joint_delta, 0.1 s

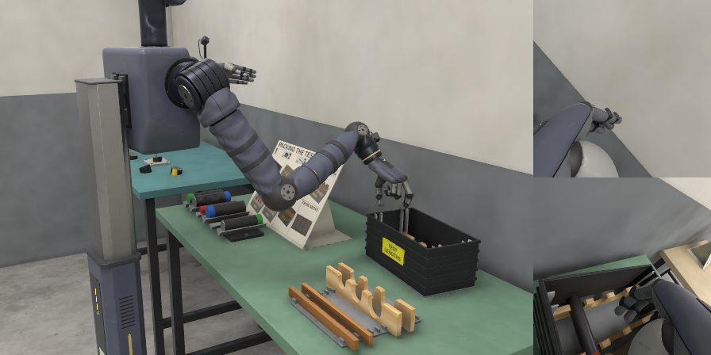R joints 25 19 -3 92 -15 -99 60, 567 -408 180, 2 0 -100, 40 -92 1, 47, tips 15 16 124, 24 78 126, 6 78 126, -10 40 66, -21 39 59. L joints 20 35 13 132 38 -71 92, 548 286 510, 68 -69 -24, -72 -70 -1, 96, tips 15 12 123, 21 -106 124, 4 -106 125, -13 -107 122, -28 -104 102. Torso joints 879. Base. Camera -541 -1343 637, 56 79 -26, 81 -58 -1

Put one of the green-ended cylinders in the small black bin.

R420542504596596564397500t500500500i500500500m500500500r500500500l501500500 L499500500501499500500500 B500500500
